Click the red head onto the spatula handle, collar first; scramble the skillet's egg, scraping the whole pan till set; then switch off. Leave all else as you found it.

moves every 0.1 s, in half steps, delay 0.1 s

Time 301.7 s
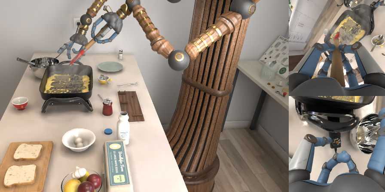C529 R386681691473588461418500558055t500463679i641500660m500538678r526500613e466547767 L441616617431571488488505599020t500521678i520501679m500481678r481500678e555621565

R494530485e492554494 Lt498481489
R495524486e492544494 Lt498481489
R497520490e495538494 Lt498481489e497498500
R501510496e496526495 Lt498481489
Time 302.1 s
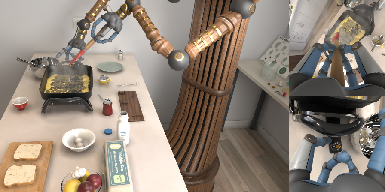C529 R384689688473588461418501558055t500463679i641500660m500538678r526500613e465556766 L441617617431571488488505599020t500521678i520501679m500481678r481500678e555621565

R502500497e498516499 Lt498481489
Re498512499 Lt498481489e494494501
Lt498481489
Rm499500501 Lt498481489
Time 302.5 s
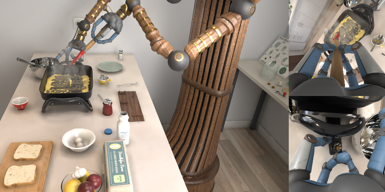C529 R384689687473588462418500558055t500463679i641500660m501538678r526500613e464559766 L440616617431571488488505599020t500521678i520501679m500481678r481500678e554621564

Lt498481489
R502496501t500512500m499491501 Lt498481489
Lt498481489
Rm499491501 Lt498481489
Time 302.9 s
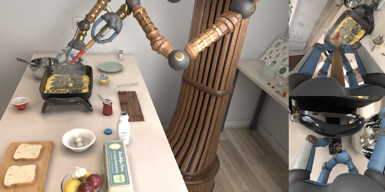C529 R384689688473588462418500558045t500469679i641500660m500534680r526500613e464559765 L440616617431571488488505599020t500521678i520501679m500481678r481500678e555620564

Rt500503500m499491500 Lt498481489
Rt500504500m498491500 Lt498481489
Rt500506499m498488498 Lt498481489
Rt500509497m497488496 Lt498481489
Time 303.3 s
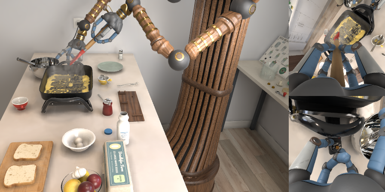C529 R384689688473588462418500558033t500473680i641500660m501526681r526500613e464558766 L441616617431571488488505599020t500521678i520501679m500481678r481500678e555620564

R504500498500500500500t500514492m497489494 Lt498481489
Rt500513492m496494496 Lt498481489
Rt500512493m496498497 Lt498481489
Lt498481489
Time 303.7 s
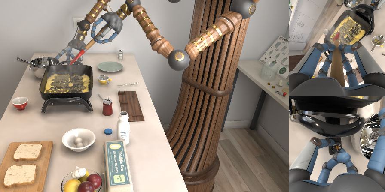C529 R384689687473588462418500558032t500475679i641500660m500526681r526500613e464558765 L441616617431571488488505599020t500521678i520501679m500481678r481500678e555620564

Lt498481489
Lt498481489
R502498501500496500500 Lt498481489
R500498503500486500500 Lt498481489i470500481
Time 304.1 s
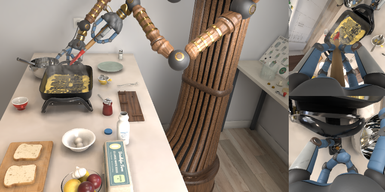C529 R384689687473588462418500557032t500476679i641500660m500528680r526500613e464558765 L441616617431571488488505599020t500521678i520501679m500481678r481500678e555620564

R500498503500474500500 Lt498481489
R499498504498460499500e530600523 Lt498481489
R498500503498452499500 Lt498481489
R499500504498448499500 Lt498481489
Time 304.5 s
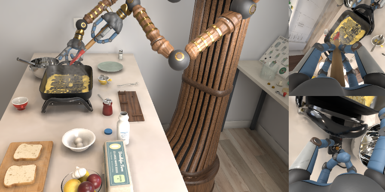C529 R384689687483588457407500536032t500476679i641500660m498527680r526500613e469570770 L441616617431571488488505599020t500521678i520501679m500481678r481500678e555620564

R499498502498448499500 Lt498481489
R497498500500448500500 Lt498481489
R497498500500448500500 Lt498481489
R497498500500448500500 Lt498481489
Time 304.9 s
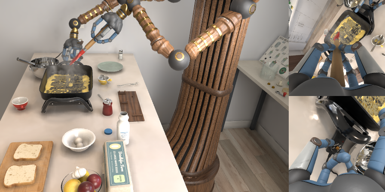C529 R384689688501588453400499497032t500476679i641500660m498528680r526500613e468582766 L440616617431571488488505599020t500521678i520501679m500481678r481500678e555620564

R497498500500448500500e457520434 Lt498481489
R497498500501448498500t500501499m503497499 Lt498481489r527501483
R497498498501446498500t500504496m504494498 Lt498481489
R498498496500446500500t500506494m505491497 Lt498481489
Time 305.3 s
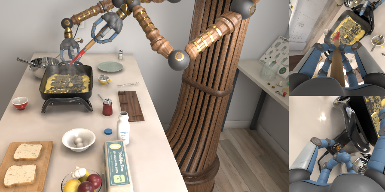C529 R383689688519588457409500458033t500475679i641500660m500528680r526500613e461586755 L441616617431571488488505599020t500521678i520501679m500481678r481500678e554620564

R500496497500452500500t500508494m504489496e461506417 Lt498481489
R502496497503462500500t500512492m502487495 Lt498481489
R502496497503474500500t500516490m501486494 Lt498481489
Lt498481489
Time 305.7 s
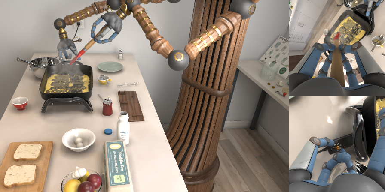C529 R383689688532588466427500432031t500475676i641500660m500526680r526500613e454587741 L440616617431571488488505599020t500521678i520501679m500481678r481500678e554620564

R505496496500496500500 Lt498481489
Lt498481489
Lt498481489
Rt500483502m500509499 Lt498481489
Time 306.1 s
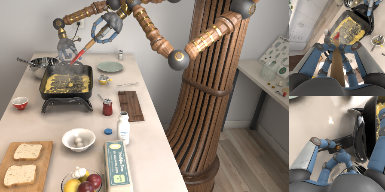C529 R383689688533588467429500429028t500481673i641500660m499528681r526500613e453587738 L441616617431571488488505599020t500521678i520501679m500481678r481500678e554620564

Rt500484500m501509499 Lt498481489
R505500496t500485500m501509499 Lt498481489
Rt500491502m501508500 Lt498481489
Rt500499502m500505500 Lt498481489
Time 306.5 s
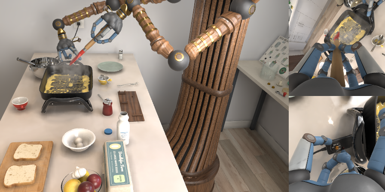C529 R383690687534588467430500429051t500465673i641500660m500536679r526500613e453587738 L440617616431572488488505599020t500521678i520501679m500481678r481500678e555620564

Rt500503502m500501500 Lt498481489
Rt500501503 Lt498481489
Lt498481489
Rt500498502m500499500 Lt498481489
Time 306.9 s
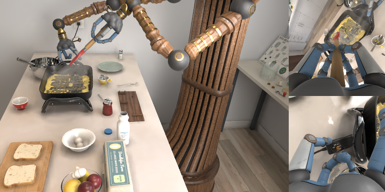C529 R383689687533588467429500429054t500464677i641500660m500538679r526500613e453587738 L441616617431571488488505599020t500521678i520501679m500481678r481500678e554620564

Lt498481489
Lt498481489
Lt498481489
Lt498481489
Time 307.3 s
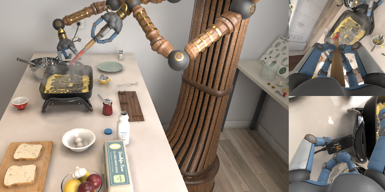C529 R383689687533588467430500429055t500463679i641500660m500538679r526500613e453587738 L440616617431571488488505599020t500521678i520501679m500481678r481500678e554620564

Lt498481489
Lt498481489
R506496502 Lt498481489
Lt498481489
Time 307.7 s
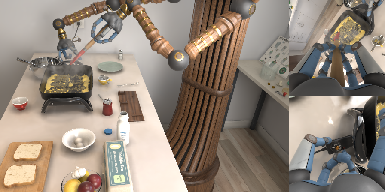C529 R383689687533588467430500429055t500463679i641500660m500537679r526500613e453587738 L440616617431571488488505599020t500521678i520501679m500481678r481500678e554620564

Lt498481489
Lt498481489
Lt498481489
Rt500490500i484500511m500509500r493500516 Lt498481489r527500484
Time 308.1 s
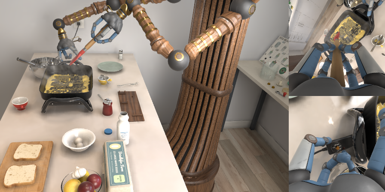C529 R383689688533588467429500429055t500463679i641500660m500537679r526500613e453587739 L441616617431571488488505599020t500521678i520501679m500481678r481500678e554620564

R500486503i462500519r449500558 L512498494499498502500t498481489
R497474508i461500516r429500562 L522498484498494503500t498481489r527500483
R489452514i472500508 L538498466495486506500t498481489r528500482
R484432521i483500502 L555500449493478510500t498481489m500526484e531524483
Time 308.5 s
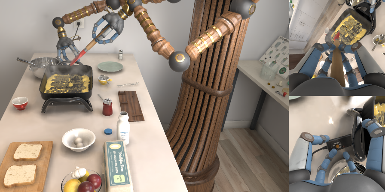C529 R382686689534588467430500429073t500453679i604500678m500546679r474500673e453586739 L443616614430570485485506599020t500521678i520501679m500481678r481500678e556622563

R491422508502498501500i487500500 L569504437493474512500t498481489r527500483e543532480
R504418485503494502500i488500500e488452499 L576512430492470514500t498481489e552542482
R523414454505488504500i488500500e490444500 L579520427491468515500t498481489e559546485
R539410429508484503500i488500500r499500500e490438497 L576526427489470517500t498481489e565548487
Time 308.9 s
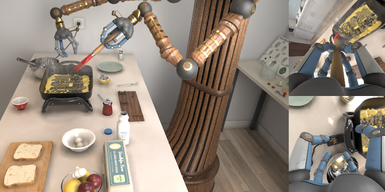C529 R380669688533589470432500427074t500453679i586500679m500546679r454500679e452576742 L458618599429562467465509593020t500521678i520501679m500481678r481500678e566630559

R550406412508482503500i488500500e487436487 L573532428489470517500t498481489e573550490
R554404403508480503500i488500500e484436475 L572538429491472515500t498481489e578552497
R558406395508478503500i488500500e480438460 L567540436491474515500t498481489e578548500
R561412391509478502500i488500500e479444446 L560540445492478514500t498481489e575542504
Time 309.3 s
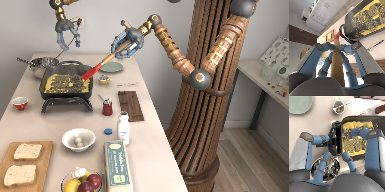C529 R390649669533592480443503418074t500453679i571500679m500546679r453500679e451560743 L473625583430550449445509583020t500521678i520501679m500481678r481500678e584642556

R564420388509480502500i488500500e478448433 L544530459493484510500t498481489e561540519
R565428383509480502500i488500500e477454422 L529518475495488506500t498481489e543538536
R566436382510478500500i488500500e477462409 L517510488t498481489e521524529
R567442380510478500500i488500500e480468399 Lt498481489e504508511
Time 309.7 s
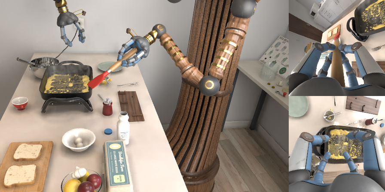C529 R404632644533594493457509410074t500453679i557500679m500546679r453500679e447547730 L481631575433544440436508576020t500521678i520501679m500481678r481500678e599652560

R571450375510480500500t500503499i498500499m500495498r505500498e482474388 Lt498481489
R572456374508480499500t500500501i499500500m500501500r500499500e487480382 Lt498481489
R573464372508480499500i497500500r499500500e493486374 Lt498481489
R573470372508480499500t500499501e500496366 L504496501499500502500t498481489
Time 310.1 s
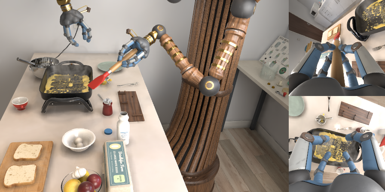C529 R418622616534594506472516405072t500454679i551500679m500545678r455500678e443539708 L481632574434544439436508576020t500521678i520501679m500481678r481500678e600653562

R574478370508480499500m500501500e507506359 Lt498481489
R574484370507482500500e516506354 Lt498481489
R574490370507482500500e527514350 Lt498481489
R573496372508482499500e541522342 Lt498481489
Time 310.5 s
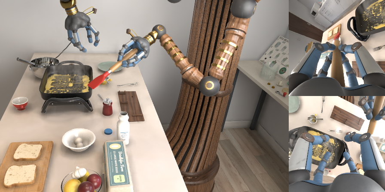C529 R434618588532593517486523404074t500453679i547500679m500547679r454500679e445538678 L481631574434543439435508576020t500521678i520501679m500481678r481500678e599653562

R571500375507484498500e551530345 Lt498481489
R569502384506484499500e561530355 Lt498481489
R567506413504488501500e555524389 Lt498481489
R567510446503492500500e540518428 Lt498481489
